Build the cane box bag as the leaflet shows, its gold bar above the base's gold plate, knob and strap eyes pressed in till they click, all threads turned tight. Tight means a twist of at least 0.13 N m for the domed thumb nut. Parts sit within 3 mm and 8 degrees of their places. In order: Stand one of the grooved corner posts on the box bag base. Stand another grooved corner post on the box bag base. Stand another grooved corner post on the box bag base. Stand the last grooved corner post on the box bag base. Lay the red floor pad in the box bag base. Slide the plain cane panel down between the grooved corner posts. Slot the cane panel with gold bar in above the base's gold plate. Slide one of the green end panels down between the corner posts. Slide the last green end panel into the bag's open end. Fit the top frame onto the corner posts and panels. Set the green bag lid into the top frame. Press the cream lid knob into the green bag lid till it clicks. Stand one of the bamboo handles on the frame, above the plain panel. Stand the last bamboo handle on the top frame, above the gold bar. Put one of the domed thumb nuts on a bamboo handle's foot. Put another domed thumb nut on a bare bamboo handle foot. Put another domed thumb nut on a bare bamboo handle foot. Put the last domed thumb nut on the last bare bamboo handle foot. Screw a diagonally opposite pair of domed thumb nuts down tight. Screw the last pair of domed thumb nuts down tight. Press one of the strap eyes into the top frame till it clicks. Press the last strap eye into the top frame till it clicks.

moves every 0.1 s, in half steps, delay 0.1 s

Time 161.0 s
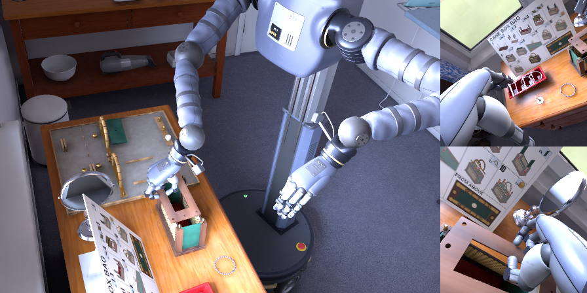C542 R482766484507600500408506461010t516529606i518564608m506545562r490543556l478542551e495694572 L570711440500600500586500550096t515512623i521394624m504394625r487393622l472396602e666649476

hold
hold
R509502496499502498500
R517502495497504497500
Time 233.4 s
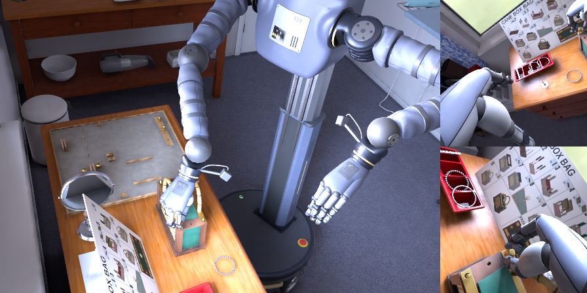C542 R498764459500600500451500413009t515534624i524558626m506558625r490543556l478542551e499688556 L589711438500600500580500560096t515512623i521394624m504394625r487393622l472396602e680649486

R500506500
hold
R500500500
hold
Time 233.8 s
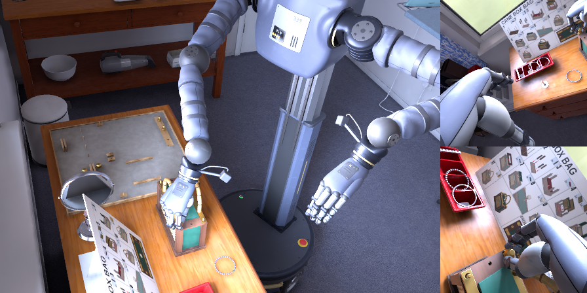C542 R497765459500600500451500413011t515532625i524558626m506558625r490543556l478542551e500688556 L589711438500600500580500560096t515512623i521394624m504394625r487393622l472396602e680649486

hold
Rt500505499i500498499m500498499
Rt500501500i500499500m500499500
Rt500499500i500502500m500502500
Rt500497500i500503500m500503500
Rt500496500i500504500m500504500
Rt500496500i500506500m500505500r500499502l500499501
Rt500498500r500497503l501497503
Rr500498506l501498505
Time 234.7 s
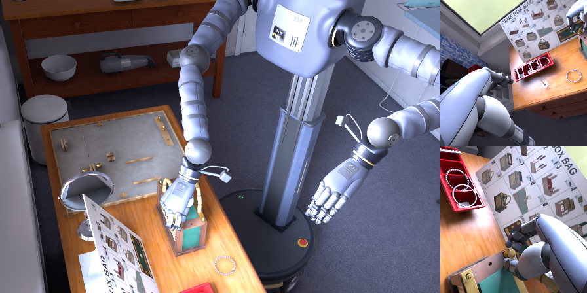C542 R498765459500600500451500413020t515529624i524564625m506564625r490542557l478541552e500688556 L589711438500600500580500560096t515512623i521394624m504394625r487393622l472396602e680649486

Rr500499504l500499503
Rr500500503l500500502
R500490500r500500502l500500502
R500470500r500500502
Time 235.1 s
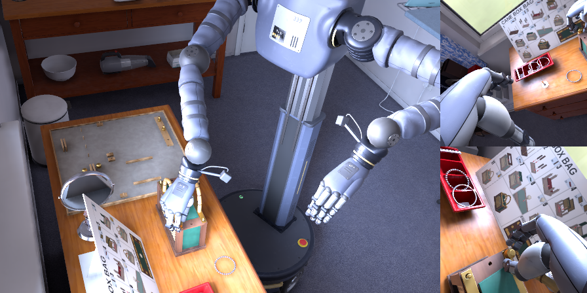C542 R498765459500600500451500413022t515528624i524565625m506565625r490540562l478539556e500688556 L589711438500600500580500560096t515512623i521394624m504394625r487393622l472396602e680649486

R497448503r500500502l501500502
R497432508500502500500r500500502
R490420522500506500500r500500502l500500502
R482414540502508499500e432456535
